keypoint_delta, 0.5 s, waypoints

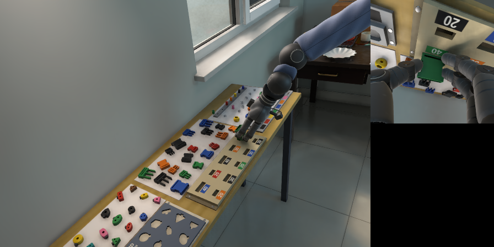R 138 645 920, -44 86 27, -39 9 -92, 32, tips 0 -28 176, 15 25 177, -15 28 178. Base. Camera 691, -8 53 85, 99 16 0

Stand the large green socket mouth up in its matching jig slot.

R495501503502504493505502501t500501500i500500500m500498499 B500500500
